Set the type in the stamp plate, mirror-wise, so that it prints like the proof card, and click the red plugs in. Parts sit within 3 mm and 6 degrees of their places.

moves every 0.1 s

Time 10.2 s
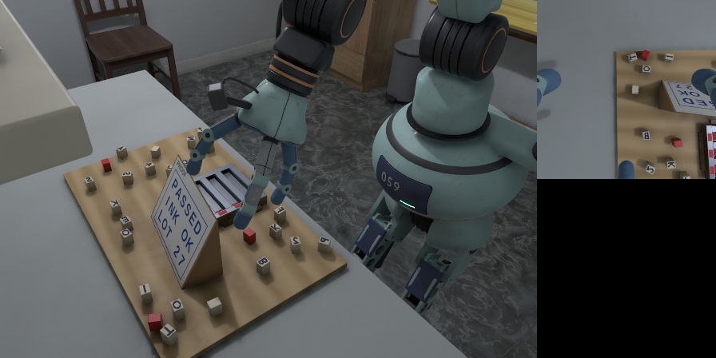C539 R493590359459586470489527596125t500429647i561535647m439535647e569485425

R486507534496510497500t500507500i491495500m509495500
R482511543495513496500t500506500i490495500m510495500
R478515550494515495500t500505500i490494500m510494500
R477518556493517495500t500506500i490494500m510494500
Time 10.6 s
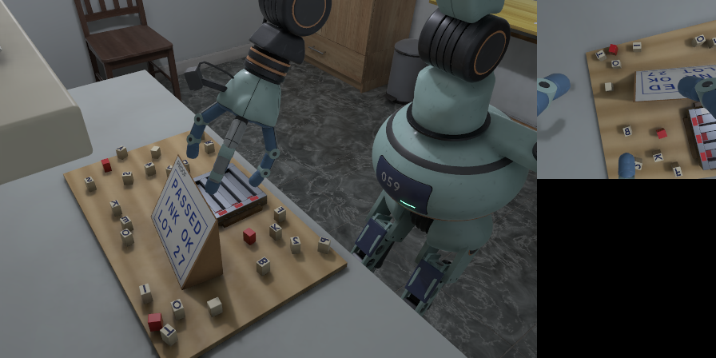C539 R485596378460587471510535593102t500437647i550529647m450529647e568485429

R477519558493518495500t500507500i490494500m510494500
R476520558493518495500t500508500i490494500m510494500
R476522559493518495500t500509500i490494500m510494500
R477522558493517496500t500509500i490494500m510494500
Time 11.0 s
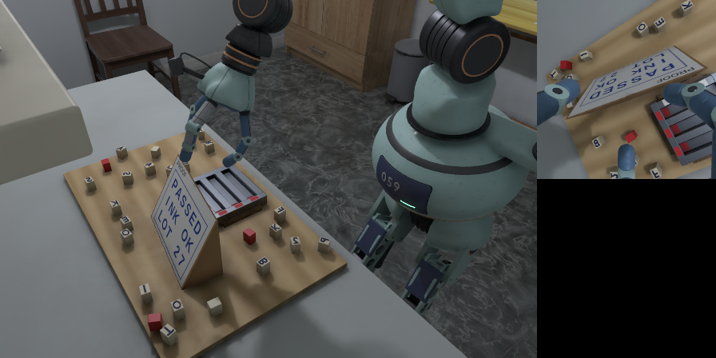C539 R474604404459587472537544582078t500447647i538522647m462522647e560487432

R478522557493517496500t500509500i489494500m511494500
R477523555494517496500t500511500i489494500m511494500
R477525556494517496500t500512500i489494500m511494500
R478526555493517496500t500512500i495497500m505497500
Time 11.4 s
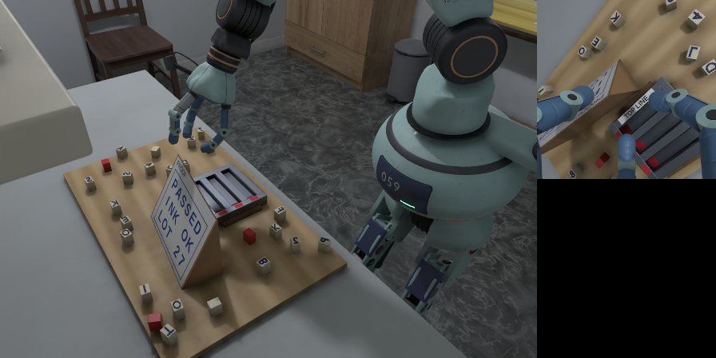C539 R464615428458587473559549564050t500460647i526515647m474515647e546492438

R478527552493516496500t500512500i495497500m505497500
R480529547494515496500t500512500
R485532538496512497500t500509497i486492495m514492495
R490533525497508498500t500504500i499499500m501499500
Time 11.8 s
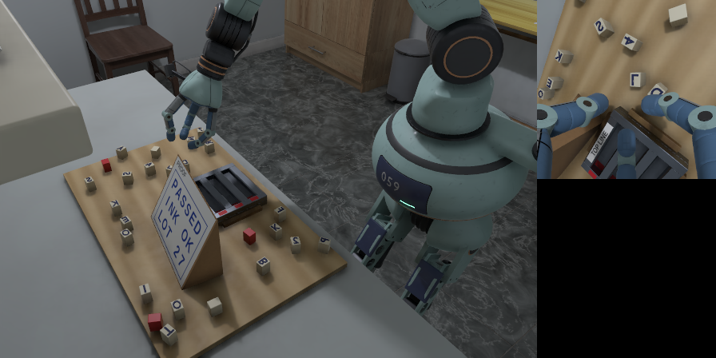C539 R456628447458587474573550547029t500474645i518510645m482510645e532502448

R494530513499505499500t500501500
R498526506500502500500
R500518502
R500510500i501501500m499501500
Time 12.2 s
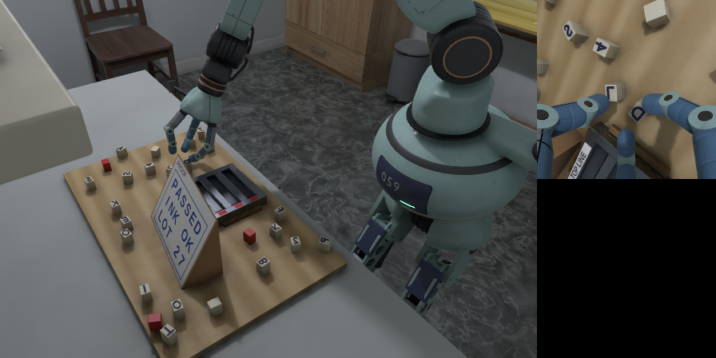C539 R455638450457587474575550544035t500474646i522512647m478512647e524509451

R500504499
hold
hold
R500497500
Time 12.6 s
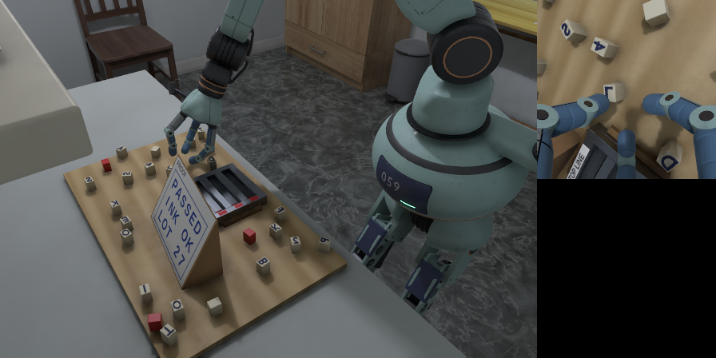C539 R455639449457587475575550544036t500474646i522513647m478513647e524510451

R500495500502497501500
R501494500505490502500
R502495500509483503500
R502497501513476504500
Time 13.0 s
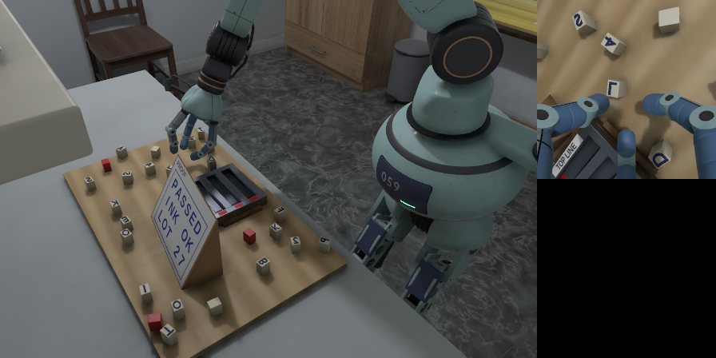C539 R455637450458587475566548558036t500474646i522513647m478513647e525508451

R503498501516469504500
R504498501519462505500
R504498501520458506500
R504499501520456505500
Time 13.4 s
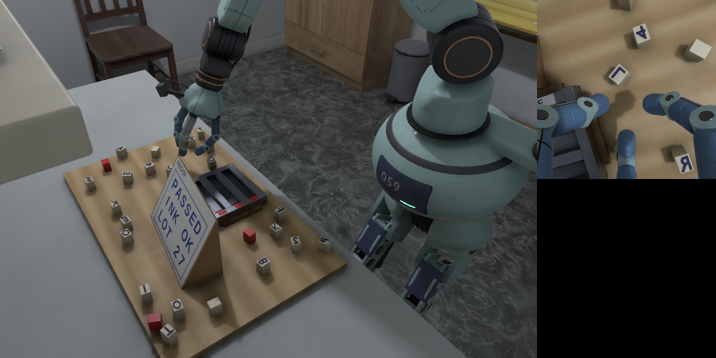C539 R457636450465591479510526596036t500474646i522513647m478513647e526507450

R504500502520456505500
R504500502519455504500
R505500501518454504500
R505501501517454503500
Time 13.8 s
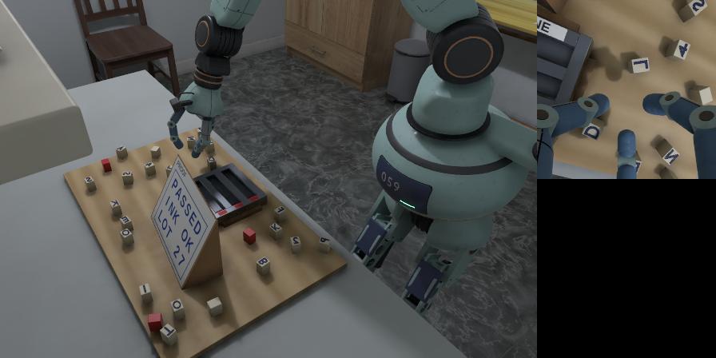C539 R459636451471594483444498583036t500474646i522513647m478513647e527507449

R504501501516454503500
R504501501515453502500
R504500501515453502500
R504500501514453502500
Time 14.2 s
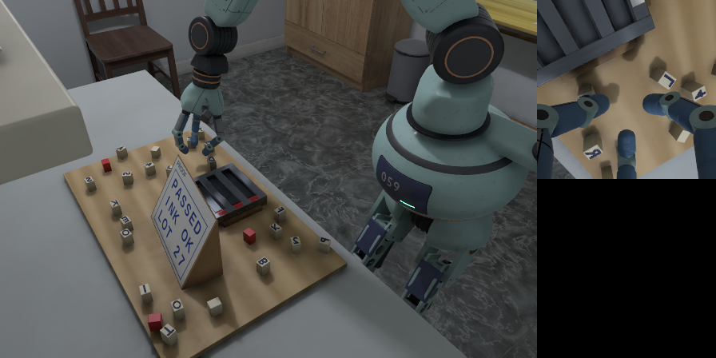C539 R461636452478597487404482523036t500474646i522513647m478513647e527507448

R505501501513452501500
R505501501512453500500
R504501501511453500500
R504501501510452500500
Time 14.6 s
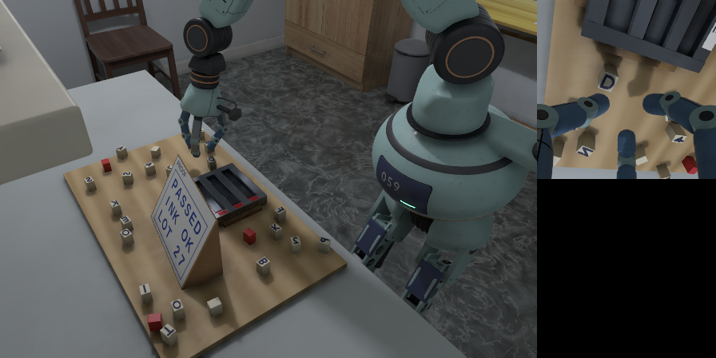C539 R464637452485599491415483451036t500474646i522513647m478513647e526507447

R504501501510451499500
R505501501509451498500
R504501501508452498500
R504502502507453498500
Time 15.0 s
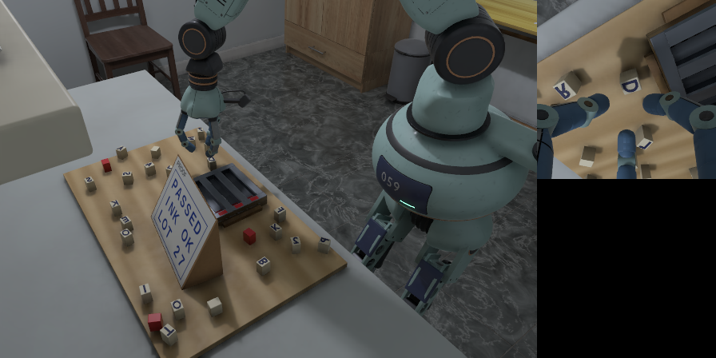C539 R466637453493600496471494405036t500474646i522513647m478513647e525508446

R504502502506455497500
R504502501505459497500
R503502500503465497500
R503502500502472498500
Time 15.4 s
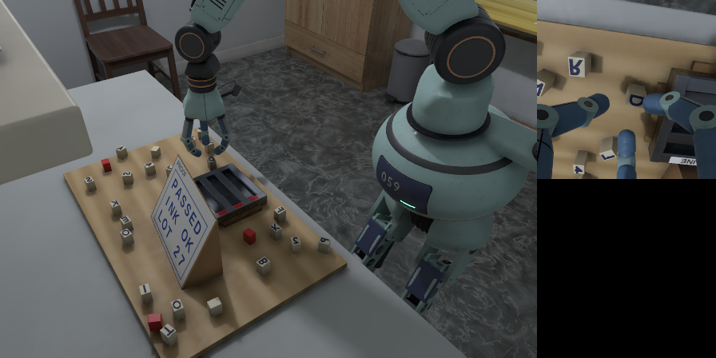C539 R467638454498600499528500404036t500474646i522513647m478513647e524509445

R502503501502479498500
R501504500501486499500
R500504500500493499500
R501502500500497500500
